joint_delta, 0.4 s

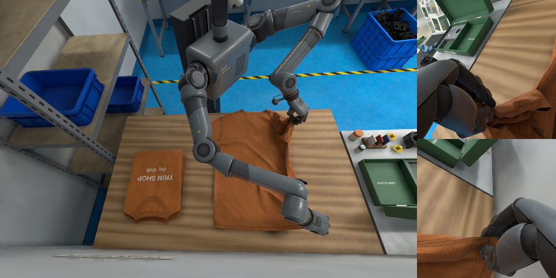R joints 56 48 -43 64 73 -52 -7, 764 -285 118, 7 3 -100, 90 42 7, 0, tips 18 48 119, 25 60 125, 6 56 124, -13 53 121. L joints 102 62 -109 141 49 -74 119, 465 61 152, -1 0 -100, -99 -14 1, 0, tips 17 -47 119, 25 -60 124, 6 -61 124, -13 -55 121. Torso joints 593. Base. Camera 565 -568 957, -38 30 -87, 73 68 -8

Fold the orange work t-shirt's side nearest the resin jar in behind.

R485455486467434585555500t505527484i498476489m500490495r500500500 L445527455449404585444500t505473484i498523490m500513495r500500500 B500500500
